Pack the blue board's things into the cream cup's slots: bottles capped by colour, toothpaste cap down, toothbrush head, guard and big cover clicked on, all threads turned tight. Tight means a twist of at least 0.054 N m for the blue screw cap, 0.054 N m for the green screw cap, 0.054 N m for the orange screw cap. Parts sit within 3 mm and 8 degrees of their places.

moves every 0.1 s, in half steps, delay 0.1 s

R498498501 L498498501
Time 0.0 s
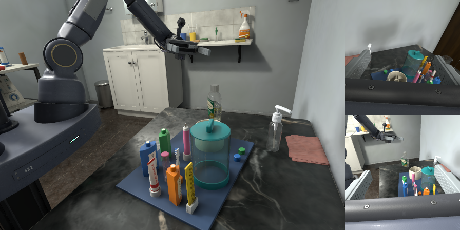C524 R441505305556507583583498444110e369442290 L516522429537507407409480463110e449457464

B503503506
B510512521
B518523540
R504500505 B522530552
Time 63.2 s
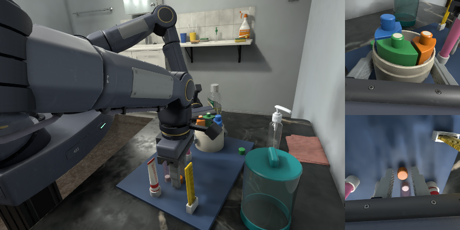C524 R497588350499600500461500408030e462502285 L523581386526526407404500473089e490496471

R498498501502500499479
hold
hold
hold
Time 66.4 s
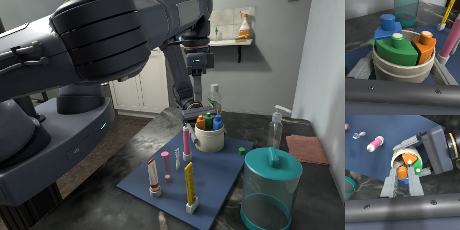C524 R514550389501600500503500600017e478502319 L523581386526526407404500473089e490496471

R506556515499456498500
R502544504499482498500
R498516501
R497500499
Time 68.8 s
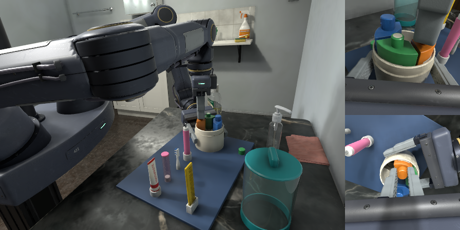C524 R516565392500600500516500599017e480510323 L523581386526526407404500473089e490496471

R497504497500620500500
R497504497500620500500e499500498
R497504499500620500500
R497504499500620500500e499502498
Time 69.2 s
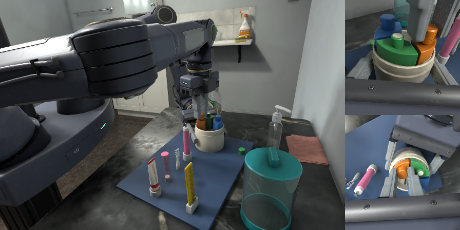C524 R516566392500600500584500553017e480509322 L523581386526526407404500473089e490496471

R497504497500620500500
R497502497500620500500
R497504497500620500500e500498500
R497504499501622502500
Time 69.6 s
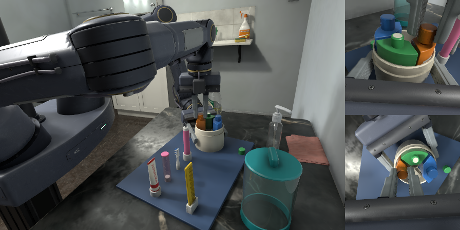C524 R516566392500600500596500472017e480508322 L523581386526526407404500473089e489496471

R497504499501618502500
R497504499500620500500e501496502
R497502499498620501500
R497504499499622503500e501500502
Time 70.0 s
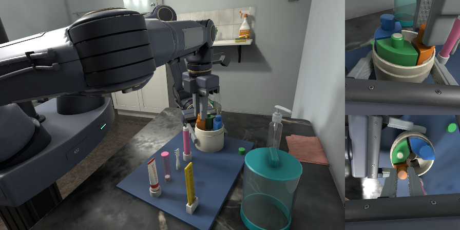C524 R516566392500600501543501410017e480507322 L523581386526526407404500473089e489496471

R497504499500622500500
R497504499500620500500
R497504499500618500500e499494503
R497504499500620500500
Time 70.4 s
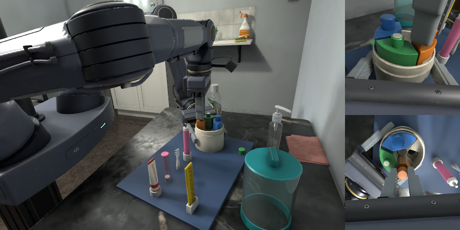C524 R516566392500600501460501408017e480505322 L523581386526526407404500473089e490496471

R497504499500620500500
R497504499501618502500e502498504
R497504499501620502500
R497504499501612502500
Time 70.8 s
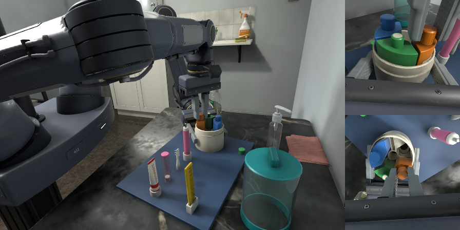C524 R516566392500600501405500469017e479503323 L523581386526526407404500473089e490496471

R497502499498574501500
R497502499498528501500
hold
hold
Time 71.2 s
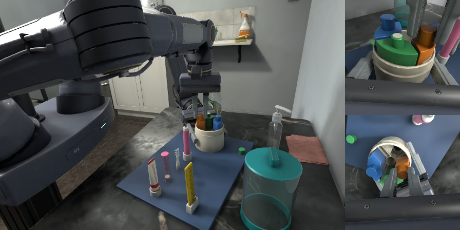C524 R516566392500600500401500512017e479501323 L523581386526526407404500473089e490496471

R497502499500500500510
R497502499500500500504
hold
hold
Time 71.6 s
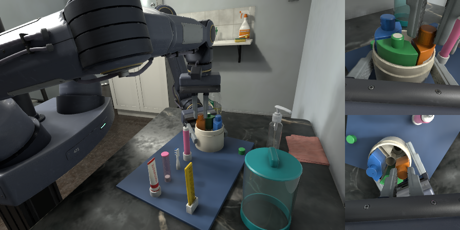C524 R516566392500600500401500512023e479501323 L523581386526526407404500473089e490496471

R497500499500494500500
R497498499500454500500
R498498501500410500500e502514499
R500498500502386499500
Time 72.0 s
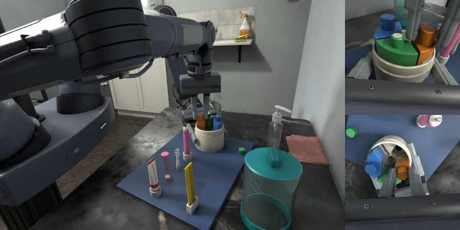C524 R516567392500600500400500490021e479502323 L523581386526526407404500473089e490496471

R499500498502382499500
R499498498500380500500e502512499
R497498499500380500500
R497498499500382500500
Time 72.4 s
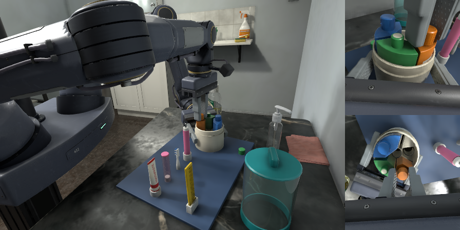C524 R516567392499600500440500420021e480504323 L523581386526526407404500473089e490496471

R497498499502380499500e502512499
R498498501502382499500
R497500499501382497500
R497498499499380498500e503514501
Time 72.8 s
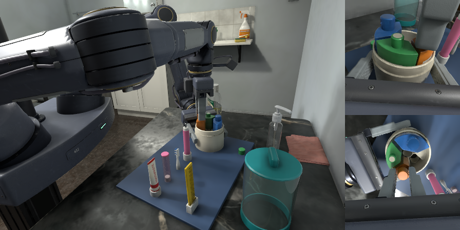C524 R516567392499600501521501402021e480506323 L523581386526526407404500473089e490496471

R497498499500380500500
R499500498500380500500
R499500498502382499500
R497498499502382499500e502512499
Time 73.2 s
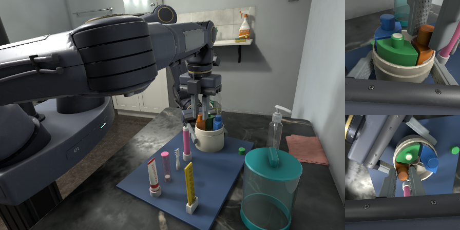C524 R516567392500600500587500452021e480508323 L523581386526526407404500473089e490496471

R497498499500380500500
R499498498500380500500
R499500498500380500500
R497498499502382499500e500508500
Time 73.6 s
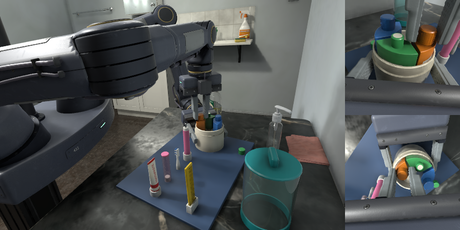C524 R516567392499600500594501534021e480509323 L523581386526526407404500473089e490496471

R497498499502380499500
R497498499500380500500
R499496498499380498500e501504502
R497498499500382500500
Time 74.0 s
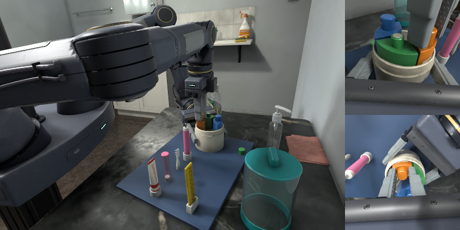C524 R516566392499600500537500593021e480510323 L523581386526526407404500473089e489496471

R497500499500388500500
R498500501500428500500
hold
R499498498
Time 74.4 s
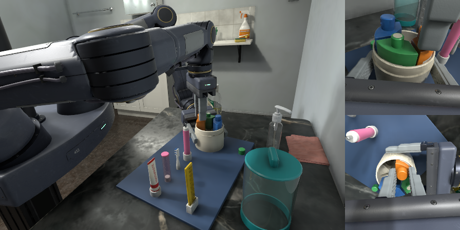C524 R516567392499600500474500597021e480511323 L523581386526526407404500473089e489496471

hold
R497498499502500499488
R497498499
hold
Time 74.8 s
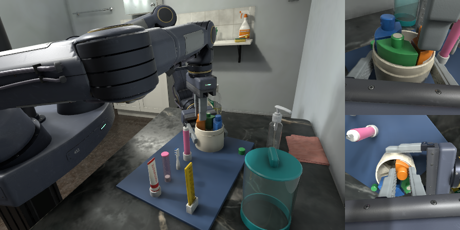C524 R516567392500600500474500597021e480511323 L523581386526526407404500473089e489496471

hold
hold
hold
R497498499500508500500
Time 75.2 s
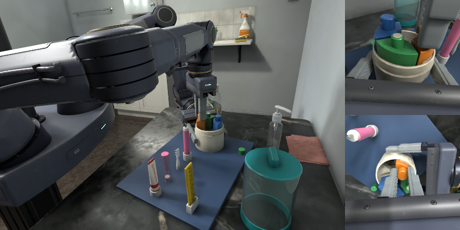C524 R516567392500600500474499597017e480511322 L523581386526526407404500473089e489496471

R497498499500548500500e501504502
R499498498500590500500
R499498498500612500500
R497498499498620501500e502500504
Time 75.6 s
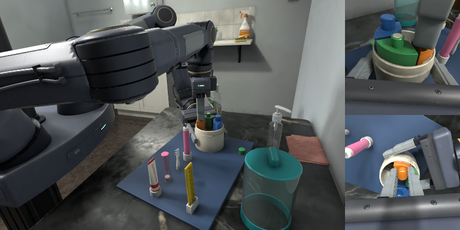C524 R516567392500600501516500599017e480511322 L523581386526526407404500473089e489496471

R497498499498618501500
R497500499500618500500
R497500499500620500500
R497498499500618500500e500500500
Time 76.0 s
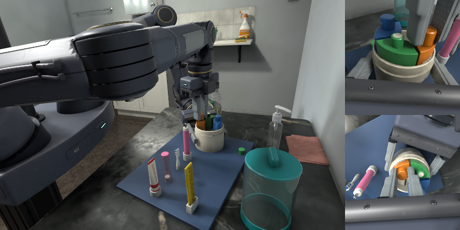C524 R516567392500600500585500553017e480510322 L523581386526526407404500473089e490496471

R497498499500620500500
R497498499500620500500
R497498499501620502500
R497498499501618502500e500500500
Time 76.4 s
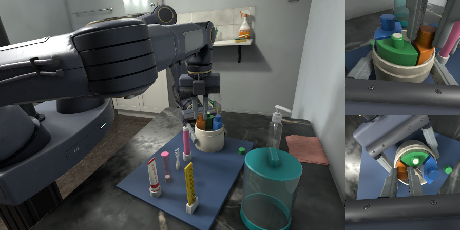C524 R516567392500600500596500472017e480509322 L523581386526526407404500474089e490496471

R499498498500620500500
R497500499500618500500
R497498499500618500500
R497498499501620502500
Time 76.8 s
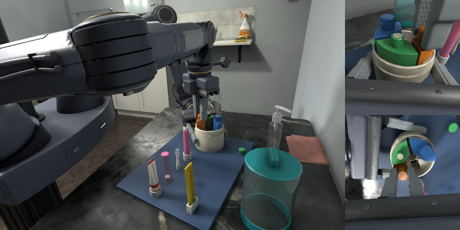C524 R516567392500600500542500409017e480508322 L523581386526526407404500474089e490496471

R497498499500618500500e499494503
R497498499500618500500
R497498499500618500500e501500502
R499498498500620500500
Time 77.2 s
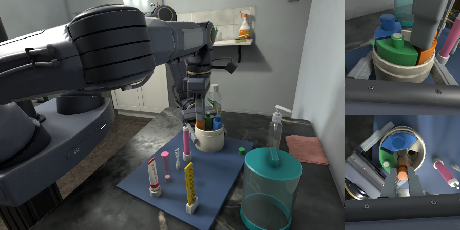C524 R516567392500600500459500409017e480506322 L523581386526526407404500473089e489496471

R499498498500618500500
R498498501500620500500
R498498501500618500500
R497498499500612500500e499494503
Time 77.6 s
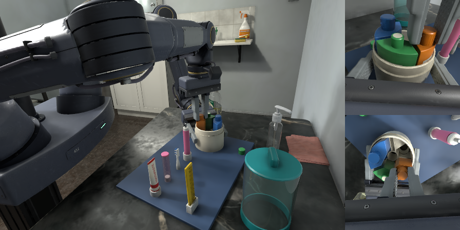C524 R516567392500600500405500470018e480504323 L523581386525526407403500474089e490496471

R498498496500572500500
R499498498500530500500
hold
R497498499
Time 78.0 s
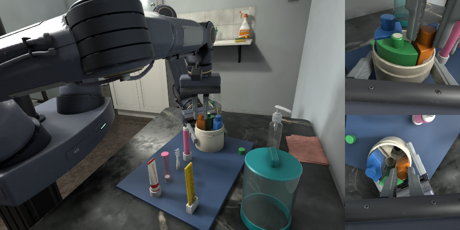C524 R516567392500600500401500512017e479502323 L523581386525526407403500474089e490496471

R497498499500502500513
hold
hold
hold
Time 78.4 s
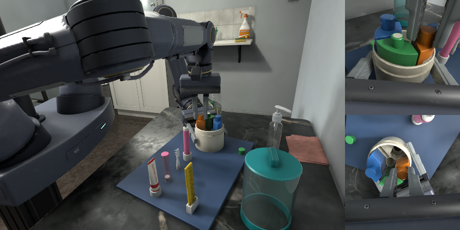C524 R516567392500600500401500512017e479502323 L523581386525526407403500474089e490496471

hold
hold
R499492498502498499500
R503460497502494499500
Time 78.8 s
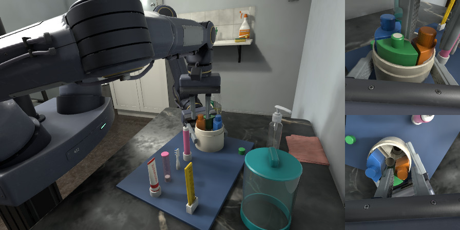C524 R516567392500600500401500512030e479502323 L523581386526526407404500473089e490496471

R509428492500486500500
R535432476500454500500
R562458458500420500500
R581488445500402500500
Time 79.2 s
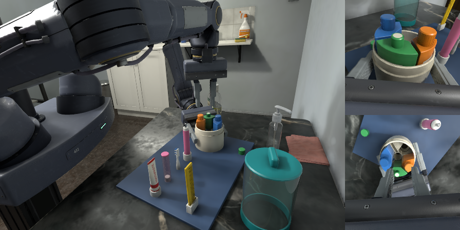C524 R521555389500600500401500489030e478498323 L523581386526526407404500473089e490496471

R579506446499400498500
R573532451499404498500
R564558457499416498500
R546580469499440498500
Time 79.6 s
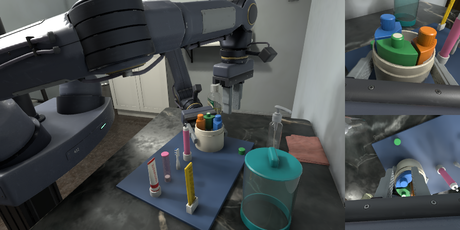C524 R538559379499600500430500429030e480502325 L523581386526526407404500473089e490496471

R526590480499464498500
R511590491499482498500
R505576496501492497500e504548500
R497546499502498499500e501532497
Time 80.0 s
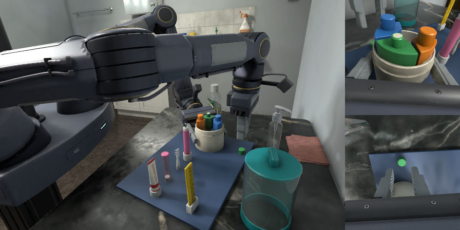C524 R543577375500600500449500414030e481512327 L523581386526526407404500473089e490496471

R497516499e499518498
Re502504506
hold
hold
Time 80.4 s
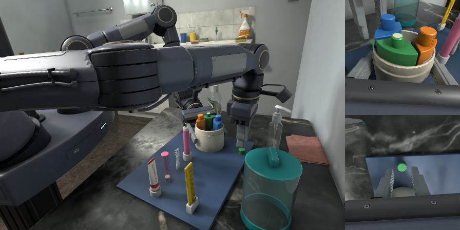C524 R543581375499600500449500414030e481516327 L523581386526526407404500473089e490496471

R497526499499498498500
R497548499
R497538499
R500514500
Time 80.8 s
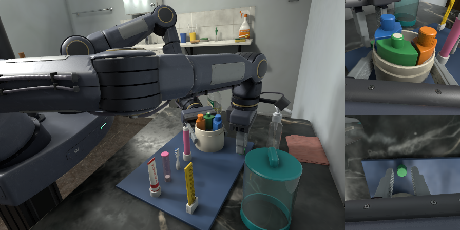C524 R543587375500600500450500414030e481518327 L523581386526526407404500473089e490496471

hold
R498498501
hold
hold
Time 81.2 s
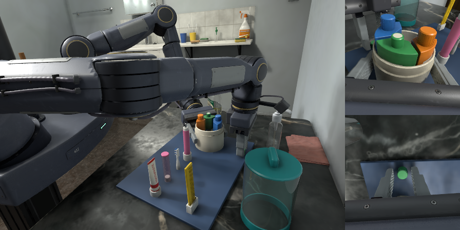C524 R543588376500600500450500414030e481519328 L523581386526526407404500473089e490496471

hold
hold
hold
R497498499500500500479
